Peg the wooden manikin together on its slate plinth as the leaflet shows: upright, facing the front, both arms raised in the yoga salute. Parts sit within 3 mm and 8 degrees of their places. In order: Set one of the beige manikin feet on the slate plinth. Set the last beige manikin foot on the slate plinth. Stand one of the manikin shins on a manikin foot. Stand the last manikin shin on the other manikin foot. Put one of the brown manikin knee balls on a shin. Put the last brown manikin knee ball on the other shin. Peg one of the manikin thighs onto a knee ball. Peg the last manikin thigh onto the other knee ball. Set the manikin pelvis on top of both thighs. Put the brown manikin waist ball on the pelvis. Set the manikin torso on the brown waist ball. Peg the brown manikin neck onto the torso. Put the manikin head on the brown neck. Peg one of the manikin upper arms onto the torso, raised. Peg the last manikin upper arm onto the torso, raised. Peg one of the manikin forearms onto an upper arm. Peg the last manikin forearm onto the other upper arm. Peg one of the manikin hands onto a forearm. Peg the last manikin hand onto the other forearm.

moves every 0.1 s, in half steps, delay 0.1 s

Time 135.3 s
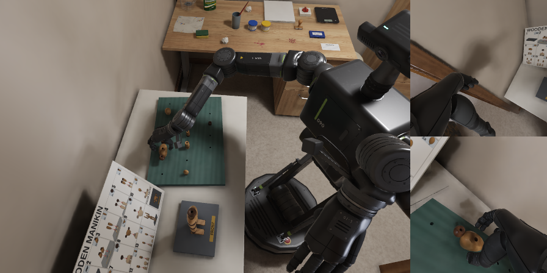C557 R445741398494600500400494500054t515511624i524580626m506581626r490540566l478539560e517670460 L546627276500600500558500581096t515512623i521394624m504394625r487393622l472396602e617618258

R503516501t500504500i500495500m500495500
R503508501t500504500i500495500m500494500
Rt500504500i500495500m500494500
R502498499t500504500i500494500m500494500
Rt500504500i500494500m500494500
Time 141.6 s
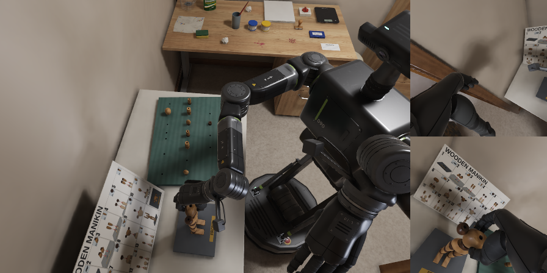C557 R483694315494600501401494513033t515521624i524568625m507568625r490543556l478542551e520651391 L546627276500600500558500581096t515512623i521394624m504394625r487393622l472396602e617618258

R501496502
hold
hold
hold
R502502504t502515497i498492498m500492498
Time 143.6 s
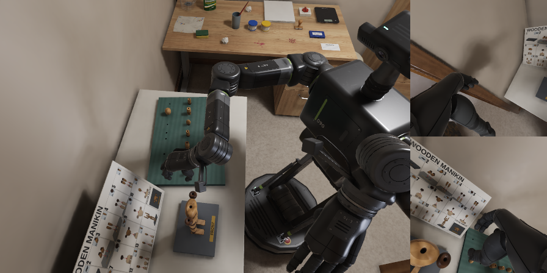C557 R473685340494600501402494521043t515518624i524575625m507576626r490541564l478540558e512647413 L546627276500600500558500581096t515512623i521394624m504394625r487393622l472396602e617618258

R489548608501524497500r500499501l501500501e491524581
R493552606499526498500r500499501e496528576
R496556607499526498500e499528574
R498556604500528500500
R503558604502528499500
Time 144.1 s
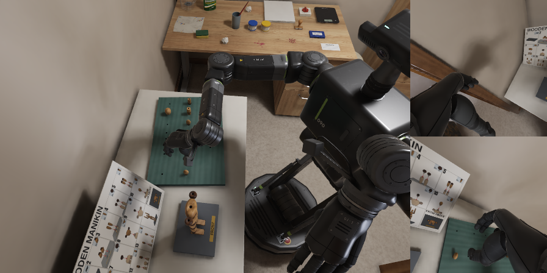C557 R470698367495600501409495541043t515518624i524575625m507576626r490540566l479539559e510654434 L546627276500600500558500582096t515512623i521394624m504394625r487393622l472396602e617618258

R507558604502528499500
R512558604499528498500
R518558603499528498500
R523556600500526500500e522520567
R530554599502526499500
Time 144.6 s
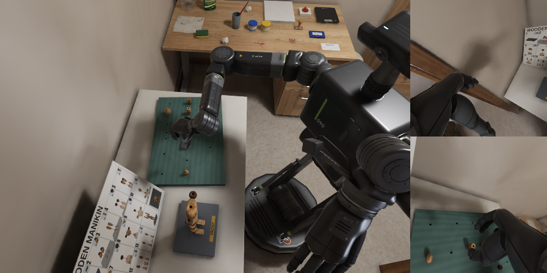C557 R472713393496600502421496562043t515518624i524575625m507576626r490540566l479539559e514662453 L546627276500600500558500581096t515512623i521394624m504394625r487393622l472396602e617618258

R538552597500524500500
R546552596499522498500
R554550594499520498500
R559546591502518499500
R564546587502512499500
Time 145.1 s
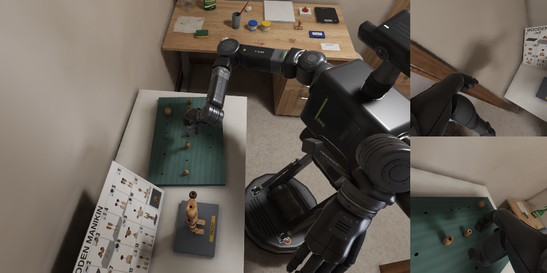C557 R481727418497600502436496577043t515518624i524575625m507576626r490540566l479539559e522666471 L546627276500600500558500581096t515512623i521394624m504394625r487393622l472396602e617618258

R567546585500508500500e549496567
R564544578e548490561
R557542570
R541536551
R525528532
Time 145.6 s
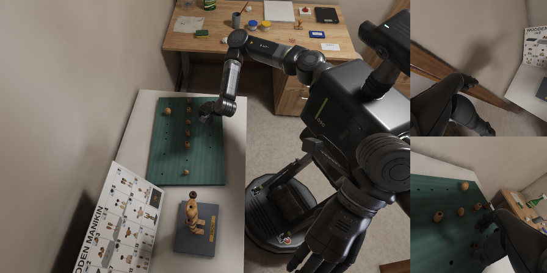C557 R497739438497600503441496580043t515518624i524575625m507576626r490540566l479539559e534666487 L546627276500600500558500581096t515512623i521394624m504394625r487393622l472396602e617618258

R511514513
hold
R502498499
hold
hold
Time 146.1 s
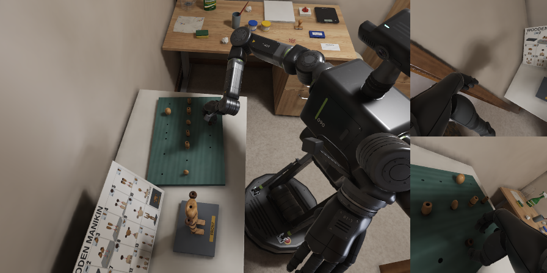C557 R500743443497600503441496580043t515518624i524575625m507576626r490540566l479539559e537666490 L546627276500600500558500581096t515512623i521394624m504394625r487393622l472396602e617618258

hold
hold
R501498497
R500498496
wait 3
R502508499t500505500i500495500m499494499
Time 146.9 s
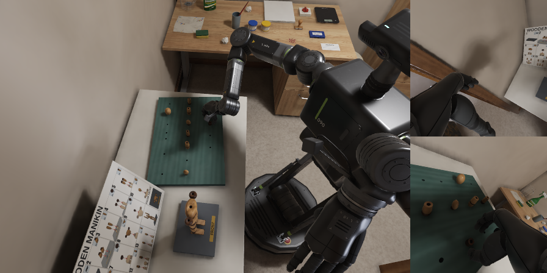C557 R500743442497600503441496580043t515518624i524575625m507576626r490540566l479539559e537666490 L546627276500600500558500581096t515512623i521394624m504394625r487393622l472396602e617618258

R501520497
R501526497501500497500t500505500i500495500m500494500
R502526499t499504500i500495500m500495500
R502520499t499504500i500495500m500495500
R502514499t500504500i500495500m500495500
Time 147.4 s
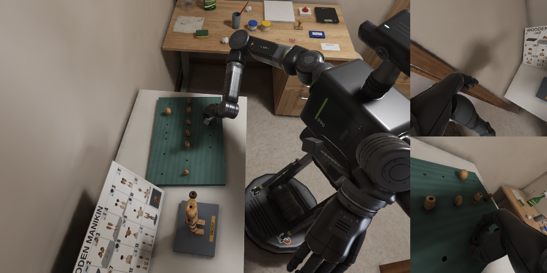C557 R500749442498600503441496580029t515524625i524568625m506568625r490540566l479539559e536668488 L546627276500600500558500581096t515512623i521394624m504394625r487393622l472396602e617618258

R502506499t500505500i500495500m500495500
Rt500505500i500495500m500495500
Rt500505500i500494500m500495500
Rt500505500i500494500m500495500
Rt500505500i500495500m500495500
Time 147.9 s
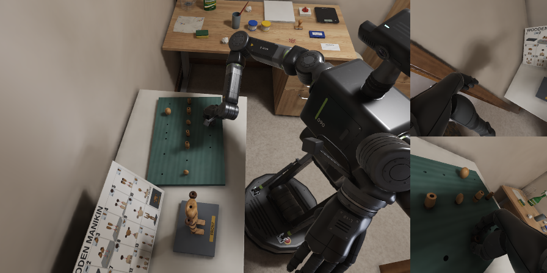C557 R500750442498600503441496580014t515531625i524560626m506560625r490540566l479539559e535669488 L546627276500600500558500581096t515512623i521394624m504394625r487393622l472396602e617618258

Rt500503499i499498499m500499499
Rt501509497i499496498m500496498r500500499l500500499
Rt501516494i498493497m500493496r500500497l500500497
Rt501517494i498492497m500492496
Ri498491497m499491496r500500497l501500498
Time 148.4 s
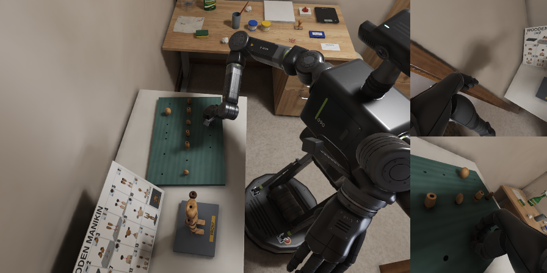C557 R500750442498600503441496580009t515534624i524558625m506559625r490540564l479540557e535669488 L546627276500600500558500581096t515512623i521394624m504394625r487393622l472396602e617618258

Rr500500497l501501498
R502490499l501501498
R502474499r500500497l500500498
R495458494l500500498
R482446482r500501497l500500498
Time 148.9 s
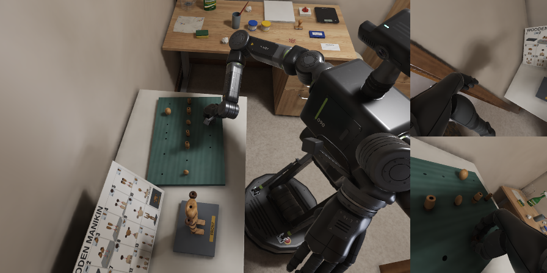C557 R500747442498600503441496580009t515534624i524557625m505558625r490540559l479540554e536668488 L546627276500600500558500581096t515512623i521394624m504394625r487393622l472396602e617618258

R463444463500496500500
R444450441500492500500l500501498e461496459
R429456426500488500500r499501499e452500444
R422460421501486502500e450500436
R426462416500482500500e452500432
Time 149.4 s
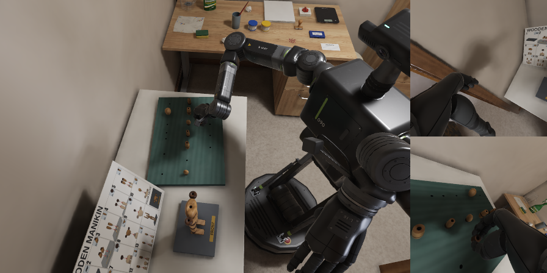C557 R487735429498600503436496577008t515534624i524557625m505558625r490541557l478541551e529667482 L546627276500600500558500581096t515512623i521394624m504394625r487393622l472396602e617618258

R434458412500480500500r500501499l500501500e456492435
R446454411498480501500
R455450406499480503500
R462448403499478503500
R469446402501476502500
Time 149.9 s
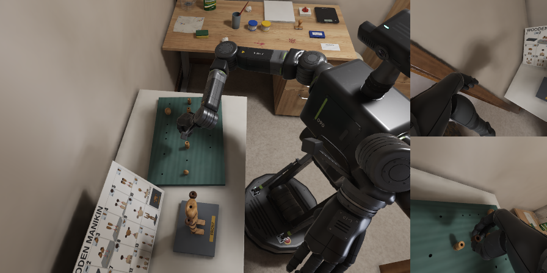C557 R472724406498600503424496565008t515534624i524557625m505558625r490542556l478542551e518665464 L546627276500600500558500581096t515512623i521394624m504394625r487393622l472396602e617618258

R475444401500476500500
R481444400500476500500e477476427
R485442400498476501500e480474425
R488442401499476503500e485470429
R492442399498474501500
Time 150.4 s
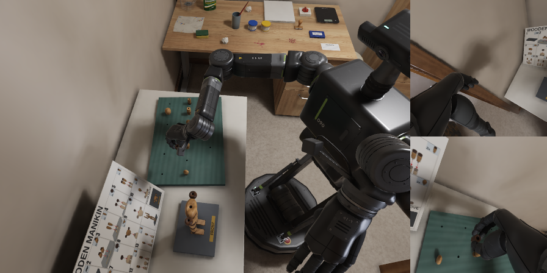C557 R466710380497600502412496547008t515534624i524557625m505558625r490542556l478542551e512661446 L546627276500600500558500581096t515512623i521394624m504394625r487393622l472396602e617618258

R495442402500476500500
R502438401498476501500
R506440401498476501500
R512440400498478501500
R518442402501480502500e509468419
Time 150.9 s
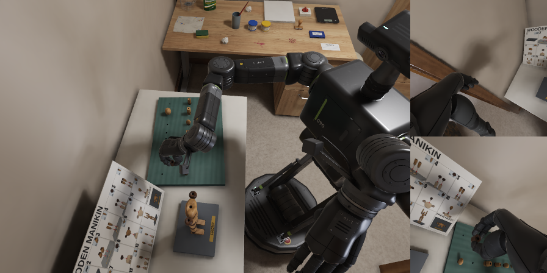C557 R465696354497600501404497527008t515534624i524557625m505558625r490542556l478542551e510654426 L546627276500600500558500581096t515512623i521394624m504394625r487393622l472396602e617618258

R528442403501480502500e515466423
R536442408498482501500e518466424
R546446410498484501500e523466426
R554448412498486501500
R557462418500490500500
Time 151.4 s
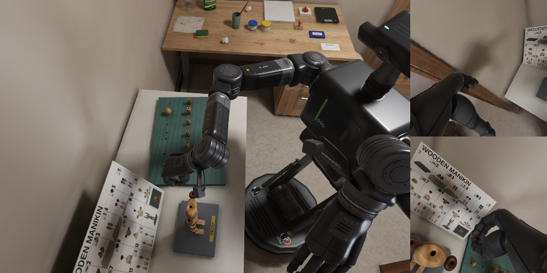C557 R474682330496600501401496512008t515534624i524557625m505558625r490542556l478542551e514645406 L546627276500600500558500582096t515512623i521394624m504394625r487393622l472396602e617618258

R554476424498494501500
R542500441
R524518468
R510524488500500500500
hold
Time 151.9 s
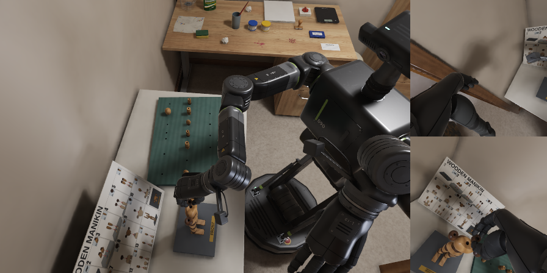C557 R484681314496600501400496508008t515534624i524557625m505558625r490542556l478542551e521643391 L546627276500600500558500581096t515512623i521394624m504394625r487393622l472396602e617618258

R502502504
hold
hold
hold
hold
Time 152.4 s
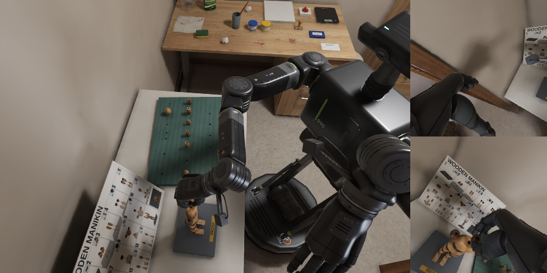C557 R484682314496600501400496508008t515534624i524557625m505558625r490542556l478542551e521644391 L546627276500600500558500581096t515512623i521394624m504394625r487393622l472396602e617618258

R501498506
hold
hold
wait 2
R502504504
R502512504
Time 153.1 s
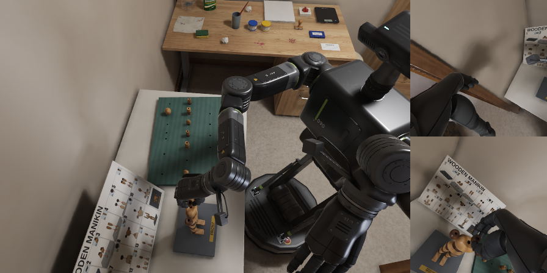C557 R484682314496600501400496508008t515534624i524557625m505558625r490542556l478542551e521644391 L546627276500600500558500581096t515512623i521394624m504394625r487393622l472396602e617618258

R502514504
R502510504t500515495m500493497r500501500
R502510504
R502512504
hold
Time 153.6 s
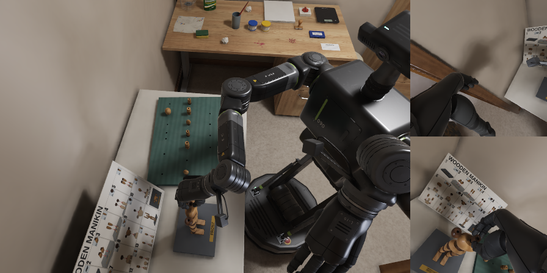C557 R484685314496600501400496508009t514534624i524557625m505558625r490543556l478542551e520646391 L546627276500600500558500581096t515512623i521394624m504394625r487393622l472396602e617618258

hold
R500498504
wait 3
R502502504t501508498i499495499m500496499
R502508504t500499500i500499500m500499500
R502508504i500501500m500501500
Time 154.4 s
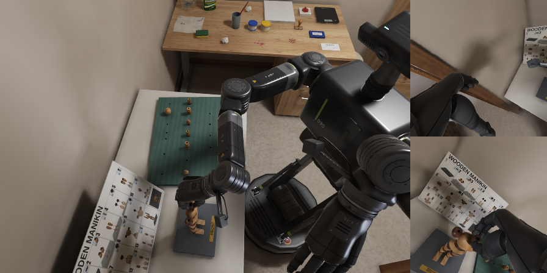C557 R484687314496600501400496508009t514534624i524557626m506558625r490543556l478542551e520647391 L546627276500600500558500581096t515512623i521394624m504394625r487393622l472396602e617618258

R501504502t500499500i500502500m500502500
Rt500499500i500503500m500502500
R502494504t500498500i500503500m500503500
R499476507t501492500i500510500m500509500r500498503l501498502
R494458514t501487500i500514500m500514500r500499503l500499503e498474510
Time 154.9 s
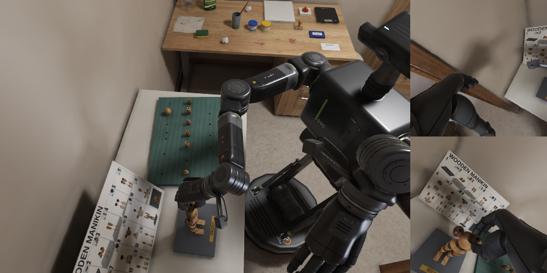C557 R484688314496600501400496508015t514531624i524561626m506561626r490543556l478542551e520648391 L546627276500600500558500581096t515512623i521394624m504394625r487393622l472396602e617618258

R476454537500504500500t501483500i500517500m501516500r500498506l501498505e490474525
R456462564500508500500t500483500i500516500m501516500r500499505l500499504e480478546
R442480585500512500500t500490500r500500504
R436496595500516500500r500500502l500500502
R441512597500518500500r500500502
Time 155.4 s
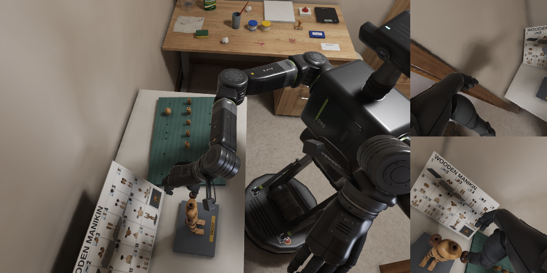C557 R476680325496600501401496513059t514510624i524583626m506584626r490541563l478540557e517643400 L546627276500600500558500582096t515512623i521394624m504394625r487393622l472396602e617618258

R449526599500522500500l500500502
R461538600500524500500r500500502e481522570
R468544601498524501500r500499501e483520569
R472552601500524500500l501499501
R476554599500526500500
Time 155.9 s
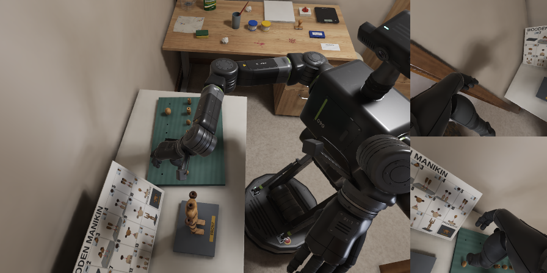C557 R464687350496600501405496531061t515509624i524585626m506585626r490541566l478540559e511648418 L546627276500600500558500581096t515512623i521394624m504394625r487393622l472396602e617618258

R481558599500528500500
R483558600500526500500
R483556600501524502500e501528560
R483554600503524501500e505524558
R484550602500524500500e507522559
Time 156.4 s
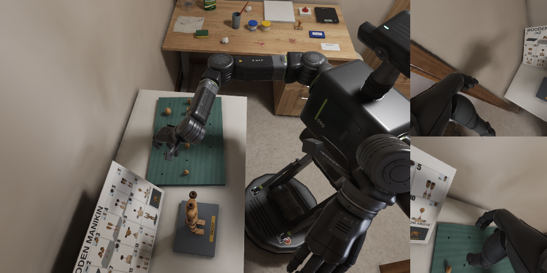C557 R458702375496600502414495552061t515509624i524585626m506585626r490540566l479539560e510656435 L546627276500600500558500581096t515512623i521394624m504394625r487393622l472396602e617618258

R487548603500522500500e510522560
R484544606500520500500e514514567
R484542606500516500500
R485536608500512500500
R486532610
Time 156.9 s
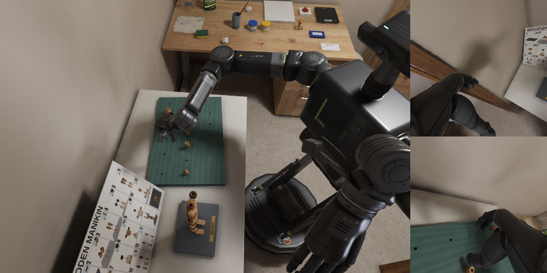C557 R454715401496600503425495566061t515509624i524585626m506585626r490540566l479539560e513661452 L546627276500600500558500581096t515512623i521394624m504394625r487393622l472396602e617618258

R486532610
R485530608500502500500e531504567
R484528611e531498561
R483528609e531494556
R487532607
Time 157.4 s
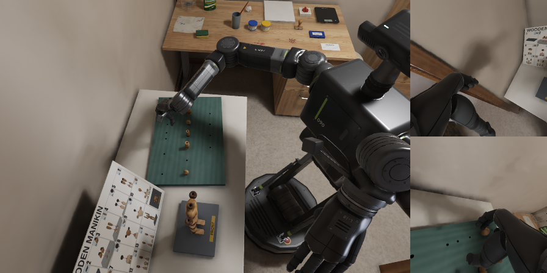C557 R449723429497600503428495569061t515509624i524585626m506585626r490540566l479539560e521662470 L546627276500600500558500581096t515512623i521394624m504394625r487393622l472396602e617617258

R488532605
R488534600
R489534584
R494532559
R497526535
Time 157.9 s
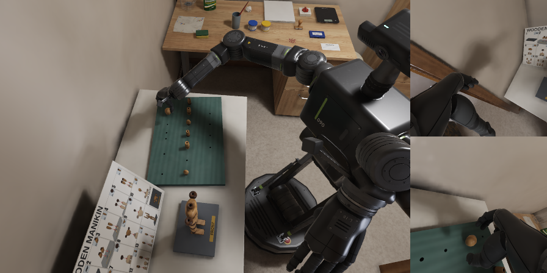C557 R445732455497600503428496569061t515509624i524585626m506585626r490540566l479539560e528663480 L546627276500600500558500581096t515512623i521394624m504394625r487393622l472396602e617618258

R500514513
hold
hold
hold
hold
hold
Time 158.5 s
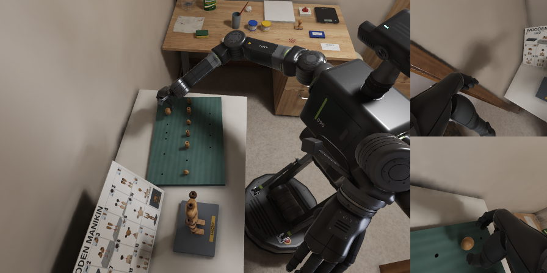C557 R445736459497600503428495569061t515509624i524585626m506585626r490540566l479539560e529665481 L546627276500600500558500581096t515512623i521394624m504394625r487393622l472396602e617618258

R503496496
hold
R503496496
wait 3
R502508499t500506500i500495500m500494500
R503520501t500511500i500490500m500489500
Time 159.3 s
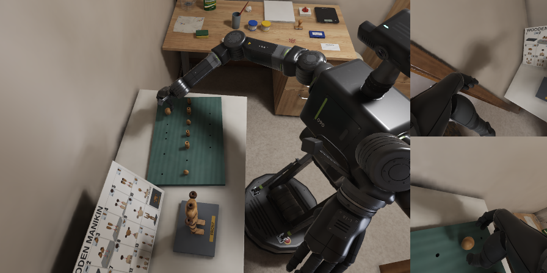C557 R445736459497600503428495569061t515509624i524584626m506585626r490540566l479539560e529665481 L546627276500600500558500581096t515512623i521394624m504394625r487393622l472396602e617618258

R504530500503500501500t500512500i500489500m500488500
R504534500t500511500i500488500m500487500
R504532498t500510500i500493500m500494500
R503526501t500503500i500493500m500494500
R502518499t500503500
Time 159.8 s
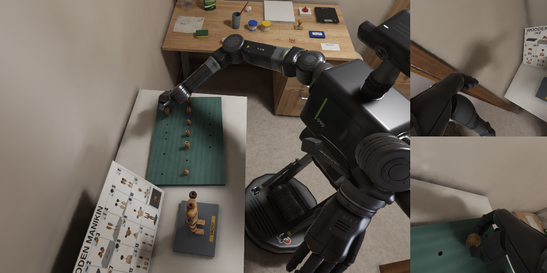C557 R445745459496600504428494569028t515526625i524569626m506568626r490540566l479539560e528668479 L546627276500600500558500581096t515512623i521394624m504394625r487393622l472396602e617618258

R502512499t501503499i499496499m500497499
Rt501512497i499495498m500495498r500501498l500501498
Rt502517496i499494498m500493497r500500497l501500497
Rt502516496i499494498r500500497l501500497
R503498501t502516495i499493498m499493497r500500497l501500497
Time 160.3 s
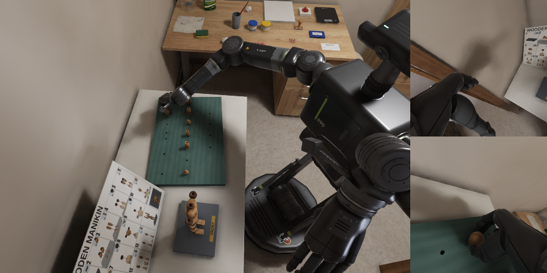C557 R445747459496600504428494569024t515527624i524566625m507566625r490540564l479539557e527669478 L546627276500600500558500581096t515512623i521394624m504394625r487393622l472396602e617618258

Rr500500497
Rt501515496r500500497l500500498
Rr500500497l500500498
hold
Rt501516496r500501497l500501498
hold
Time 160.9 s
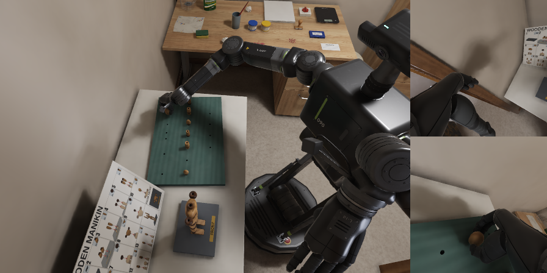C557 R445747459496600504428494569024t515527624i524565625m506566625r491540559l479539553e527669478 L546627276500600500558500581096t515512623i521394624m504394625r487393622l472396602e617618258

hold
R502482499r499501499l500501499
R501462497e502480508
R501440488e503474510
R502426472r500502499l500501499e498470505
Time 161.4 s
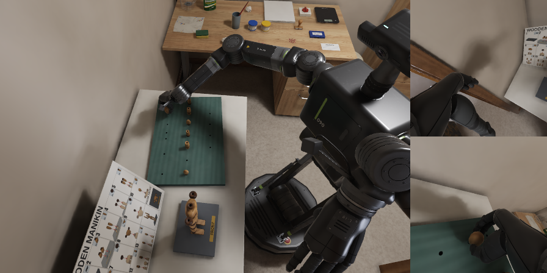C557 R445743459496600504428494569024t515527624i524566625m506566625r490541557l478541551e528668479 L546627276500600500558500581096t515512623i521394624m504394625r487393622l472396602e617618258

R502422445e488478490
R501428421500498500500e478482475
R500438402500496500500e471490461
R501446394500494500500e467492452
R500454393500490500500
